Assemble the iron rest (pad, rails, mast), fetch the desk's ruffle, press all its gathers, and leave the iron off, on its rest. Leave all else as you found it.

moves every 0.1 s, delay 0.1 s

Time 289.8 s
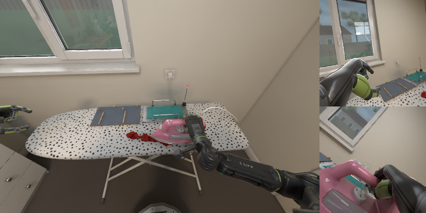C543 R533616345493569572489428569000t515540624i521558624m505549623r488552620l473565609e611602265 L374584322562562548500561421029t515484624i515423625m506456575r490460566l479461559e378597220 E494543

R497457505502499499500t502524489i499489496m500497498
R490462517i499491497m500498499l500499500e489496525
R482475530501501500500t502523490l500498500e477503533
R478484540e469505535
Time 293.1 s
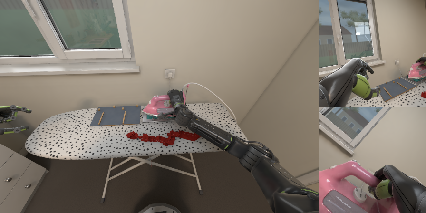C543 R517613388492568573487427567000t516541623i521557624m504549622r488551619l473563608e586604290 L375584321562562548500562421029t515484624i515423625m506456575r490460566l479461559e378597219 E494543

Re499500501
hold
hold
hold
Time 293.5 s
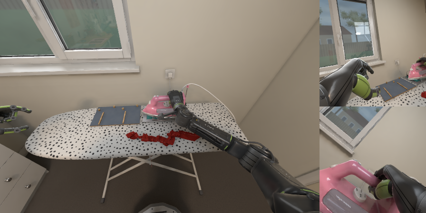C543 R517613388492568572487427567000t516542623i521558624m504549623r488551619l473563608e586604290 L375584321562562548500561421029t515484624i515423625m506456575r490460566l479461559e378597220 E494543

hold
hold
Rt501521492m500498499
hold
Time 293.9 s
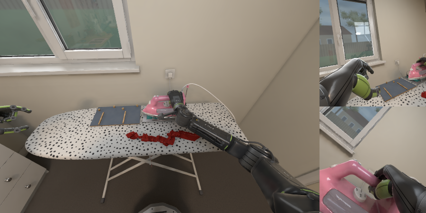C543 R517614388492569572487427567000t516542623i521558624m504549623r488551619l473563608e586604290 L375584321562562548500561421029t515484624i515423625m506456575r490460566l479461559e378597220 E494543

R501499499501500500500t500513496i500493498
R500498498t500502499i500498500m500499500r500499500l500499500
R500496497t500499499i500501500m500502500r500502500l500502500
R500495497t500497499i500503500m500504500r500504500l500504500
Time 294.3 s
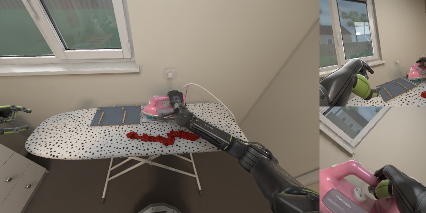C543 R517613389492568573487427567000t515540624i522559625m504549623r488552619l472563608e586605290 L375584321562562548500561421029t515484624i515423625m506456575r490460566l479461559e378597220 E494543

R500495497t500493500i500508500m500514502r500507500l499506501
R500495497t500478500i500523500m500527502r500520501l500521501
R501495497501500500500t500462499i500531500m500535502r499538500l499527499
R501497498502500500500t500467499i500521500r500532501l500518499
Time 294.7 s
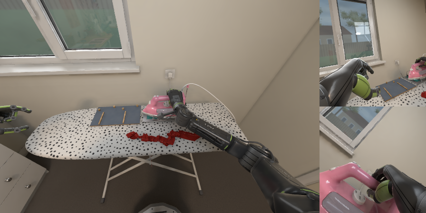C543 R516611388492568573487427567031t515526624i522574625m504569625r487566620l472577610e586604291 L375584322562562548500562421029t515484624i515423625m506456575r490460566l479461559e378597220 E494543

R500498498503500501500t500484500r500518501l502505500
R499498497504500502500t501497500r501503501l501501500
R498499497504500502500
R499498497505500502500t501499500r500499500
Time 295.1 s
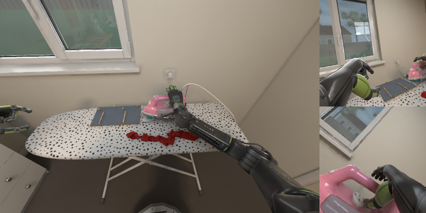C543 R515610388491563577488423562070t515504624i522590625m504589625r488590622l472591609e585606289 L375584322562562548500562421029t515484624i515423625m506456575r490460566l479461559e378597220 E494543

R499497497505499502500e499503497
R499497497505499502500t499500500
R499497498505500502500
R499497498504500502500
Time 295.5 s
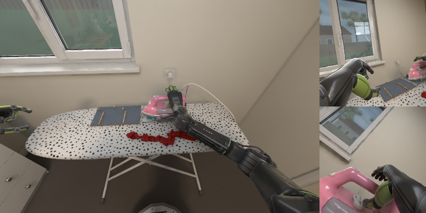C543 R515609387488557581489418556071t515503624i522590625m504589625r487590622l472591609e584608288 L375584322562562548500562421029t515484624i515423625m506456575r490460566l479461559e378597220 E494543

R498496497504499502500
R498497497505499502500
R499497498504500502500
R500497499502500501500
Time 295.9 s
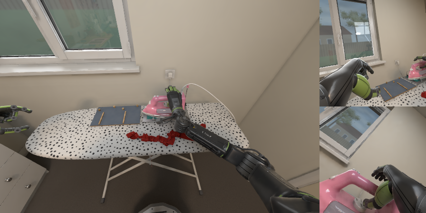C543 R513608386486552584491415551071t515504624i522590625m504589625r487590622l472591609e584610286 L375584322562562548500562421029t515484624i515423625m506456575r490460566l479461559e378597220 E494543

hold
hold
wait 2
R502501499
R502507499
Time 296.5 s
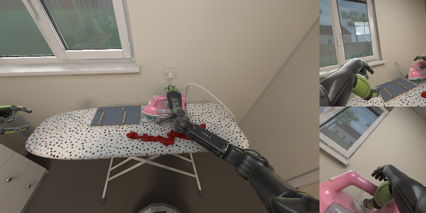C543 R513608386486551585491414551071t515504624i522590625m504589625r487590622l472591609e583610286 L375584322562562548500562421029t515484624i515423625m506456575r490460566l479461559e378597220 E494543

R502510499500499500500
R501507498
R502505500
R505503502
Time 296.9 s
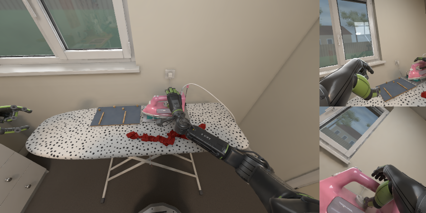C543 R513611386485551585491414550066t515509624i522590625m504589625r487590622l472591609e583611285 L375584322562562548500562421029t515484624i515423625m506456575r490460566l479461559e378597220 E494543

R508502504t500494500
R508502507t499492500
R506502509t498491500
R503502509t497490500
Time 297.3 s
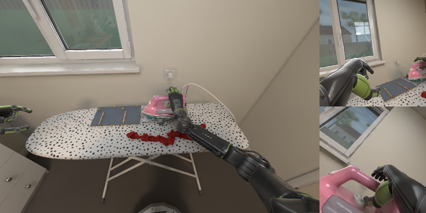C543 R516611388485551584491414551065t517509624i522590625m504589625r487590622l472591609e584611285 L375584322562562548500562421029t515484624i515423625m506456575r490460566l479461559e378597221 E494543

R499502509t497489500
R496503508
R494503505t498488499
R492503502
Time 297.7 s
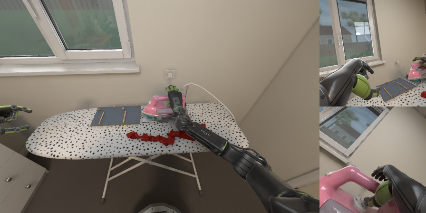C543 R514610392485551584491414551066t514508625i522590625m504589625r487590622l472591609e581610288 L375584322562562548500562421029t515484624i515423625m506456575r490460566l479461559e378597221 E494543

R492503500t499487498
R492503496t500486498
R494502493
R496502490t502486498
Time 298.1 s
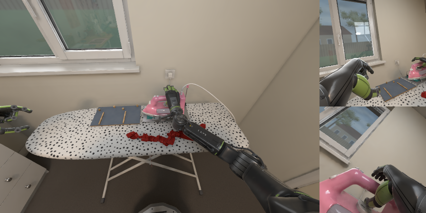C543 R511610391486551585491414550067t512507624i522590625m504589625r487590622l472591609e579611288 L375584322562562548500561421029t515484624i515423625m506456575r490460566l479461559e378597220 E494543

R499503489t503486498
R503503489
R506503491t502486499
R509503494
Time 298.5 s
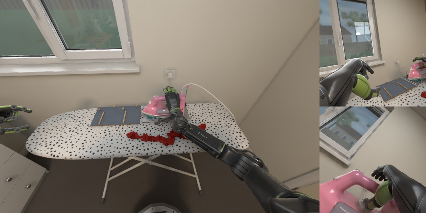C543 R511610388485551585491414550069t515505624i522590625m504589625r487590622l472591609e580612286 L375584322562562548500562421029t515484624i515423625m506456575r490460566l479461559e378597220 E494543

R510503496t501488498
R510504500
R509504503t498489498
R508503506t497490498
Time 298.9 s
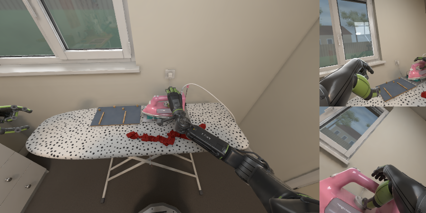C543 R515610387485551585491414550070t520504624i522590625m504589625r487590622l472591609e583612285 L375584322562562548500562421029t515484624i515423625m506456575r490460566l479461559e378597221 E494543

R507503509t495492499
R504503510t494494498
R500503510t495496498
R496502508t495495498
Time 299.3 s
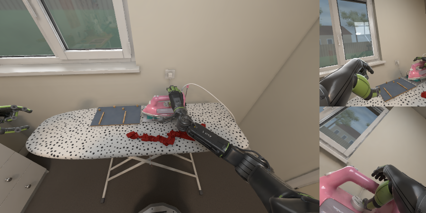C543 R516610390485552584491414551070t516504623i522590625m504589625r487590622l472591609e583611286 L375584322562562548500562421029t515484624i515423625m506456575r490460566l479461559e378597221 E494543

R493502505
R491502501
R491502498t501494500
R491502495t503494500
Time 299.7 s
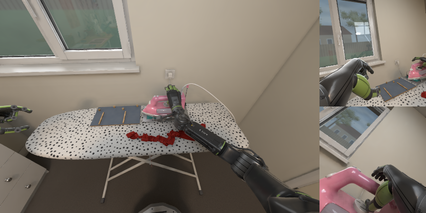C543 R513610392486552584491414551070t510505621i522590625m504589625r487590622l472591609e580611288 L375584322562562548500562421029t515484624i515423625m506456575r490460566l479461559e378597220 E494543

R493502493t505493500
R495502490t506493500
R499502489t506492500
R503502489
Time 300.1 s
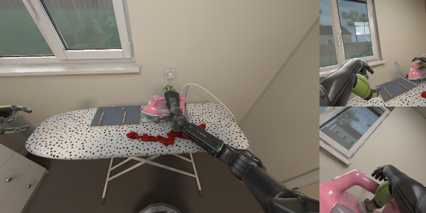C543 R510610389485551585491414551069t514505622i522590625m504589625r487590622l472591609e578612287 L375584322562562548500562421029t515484624i515423625m506456575r490460566l479461559e378597220 E494543

R506502491
R509502494t501492499
R510502497
R510502500t498492499
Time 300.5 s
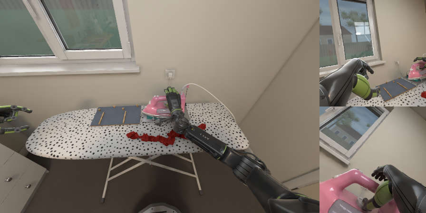C543 R513610387485551585491414550070t519504622i522590625m504589625r487590622l472591609e581613285 L375584322562562548500562421029t515484624i515423625m506456575r490460566l479461559e378597220 E494543

R510503503t496492499
R509503506
R507503507t494492499
Rt494492499
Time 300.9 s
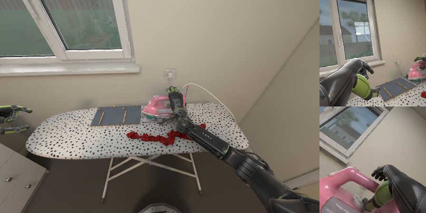C543 R516610388485551584491414551071t519503622i522590625m504589625r487590622l472591609e583612285 L375584322562562548500562421029t515484624i515423625m506456575r490460566l479461559e378597221 E494543

Rt494493499
Rt494492499
hold
R501498500500500500500t494492498
R502495499
